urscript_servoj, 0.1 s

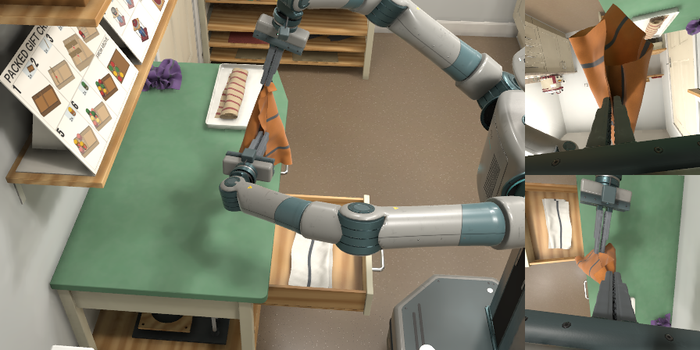R joints 125 14 -95 57 106 -99 145, 731 -101 1239, 27 0 -96, 94 -20 27, 2. L joints 98 17 -115 54 19 67 78, 740 -69 1068, -18 -98 -11, 98 -18 0, 6. Torso joints 604. Base. Camera 607 1267 2195, 7 -72 -69, -100 -9 -2
servoj([2.1773, 0.2372, -1.6597, 0.9925, 1.8466, -1.7310, 2.5347]) # right
rq_move(251) # right
servoj([1.7115, 0.2967, -2.0010, 0.9373, 0.3231, 1.1668, 1.3668]) # left
rq_move(243) # left
set_torso([0.604])
set_base([0.000, 0.000, 0.0000])

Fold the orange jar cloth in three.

rq_move(247) # right
servoj([1.7116, 0.2964, -2.0014, 0.9372, 0.3237, 1.1676, 1.3686]) # left
rq_move(235) # left
